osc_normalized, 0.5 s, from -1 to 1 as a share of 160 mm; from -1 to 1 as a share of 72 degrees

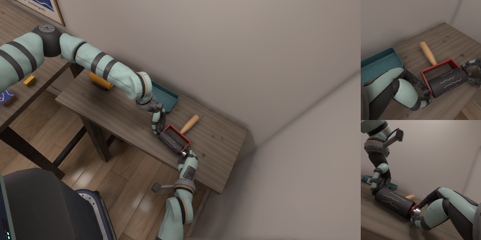R 578 10 845, 23 65 -72, 77 34 55, 11, tips 14 23 104, 13 57 105, 6 36 59. L 534 127 845, -23 -65 -72, -76 -34 55, 11, tips 12 -23 104, 13 -58 105, 5 -36 59. Base. Camera 348 -158 1616, 32 34 -89, 89 -44 15

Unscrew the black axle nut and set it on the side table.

[0.017, -0.012, 0.040, -0.178, 0.349, -0.002, 0.47, 0.000, -0.045, -0.001, -0.004, 0.043, 0.002, 0.000, 0.000, 0.008, -0.022, 0.013, 0.048, 0.142, -0.368, 0.001, 0.46, 0.004, 0.051, 0.000, 0.000, -0.041, 0.001, 0.000, 0.000, 0.012, 0.000, 0.000, 0.000]
